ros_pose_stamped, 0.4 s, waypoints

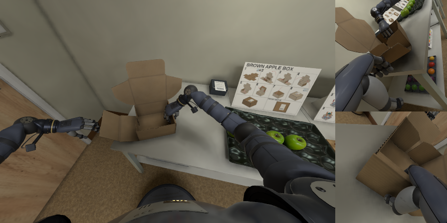R 535 -83 29, 1 -1 -100, -16 99 -1, 3, tips 16 40 121, 22 58 124, 5 59 124, -13 58 121, -27 60 109. L 460 360 78, 8 -33 -94, -22 91 -34, 62, tips 15 -8 124, 21 -85 125, 4 -85 125, -12 -86 122, -28 -88 110. Camera 124 -9 608, 64 -7 -77, -12 -99 0
right_pose: {position: {x: 0.5347, y: -0.0826, z: 0.0293}, orientation: {x: -0.078, y: 0.997, z: -0.004, w: 0.006}}
right_gripper: {position: 0.0031}
right_thumb: {thumb_x: 0.0162, thumb_y: 0.0404, thumb_z: 0.1213}
right_index: {index_x: 0.0221, index_y: 0.0584, index_z: 0.1237}
right_middle: {middle_x: 0.0049, middle_y: 0.0585, middle_z: 0.1237}
right_ring: {ring_x: -0.0126, ring_y: 0.0580, ring_z: 0.1209}
right_little: {little_x: -0.0273, little_y: 0.0598, little_z: 0.1091}
left_pose: {position: {x: 0.4598, y: 0.3598, z: 0.0784}, orientation: {x: -0.117, y: 0.978, z: -0.172, w: 0.022}}
left_gripper: {position: 0.0623}
left_thumb: {thumb_x: 0.0149, thumb_y: -0.0079, thumb_z: 0.1241}
left_index: {index_x: 0.0208, index_y: -0.0853, index_z: 0.1250}
left_middle: {middle_x: 0.0042, middle_y: -0.0851, middle_z: 0.1251}
left_ring: {ring_x: -0.0121, ring_y: -0.0863, ring_z: 0.1218}
left_little: {little_x: -0.0275, little_y: -0.0878, little_z: 0.1096}

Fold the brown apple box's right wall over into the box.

right_pose: {position: {x: 0.5346, y: -0.0822, z: 0.0217}, orientation: {x: -0.076, y: 0.997, z: -0.001, w: -0.001}}
right_gripper: {position: 0.0004}
right_thumb: {thumb_x: 0.0194, thumb_y: 0.0705, thumb_z: 0.1043}
right_index: {index_x: 0.0201, index_y: 0.0412, index_z: 0.1166}
right_middle: {middle_x: 0.0045, middle_y: 0.0511, middle_z: 0.1200}
right_ring: {ring_x: -0.0116, ring_y: 0.0530, ring_z: 0.1189}
right_little: {little_x: -0.0272, little_y: 0.0604, little_z: 0.1091}
left_pose: {position: {x: 0.4688, y: 0.3435, z: 0.0719}, orientation: {x: -0.109, y: 0.977, z: -0.180, w: 0.018}}
left_gripper: {position: 0.0622}
left_thumb: {thumb_x: 0.0145, thumb_y: -0.0080, thumb_z: 0.1239}
left_index: {index_x: 0.0209, index_y: -0.0860, index_z: 0.1249}
left_middle: {middle_x: 0.0042, middle_y: -0.0852, middle_z: 0.1251}
left_ring: {ring_x: -0.0121, ring_y: -0.0865, ring_z: 0.1218}
